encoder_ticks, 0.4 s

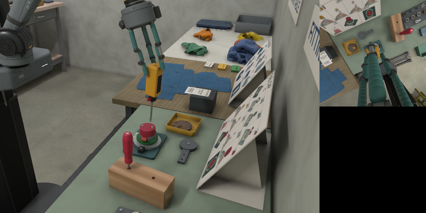R joints 26 -47 23 83 -32 66 -9, 660 40 317, 35 -8 -93, 27 -94 19, 50. Torso joints 815. Base. Camera 959 -800 646, -27 84 -47, 95 33 3
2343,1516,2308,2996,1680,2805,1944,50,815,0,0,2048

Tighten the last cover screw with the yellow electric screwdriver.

2344,1516,2306,2997,1680,2805,1943,41,815,0,0,2048
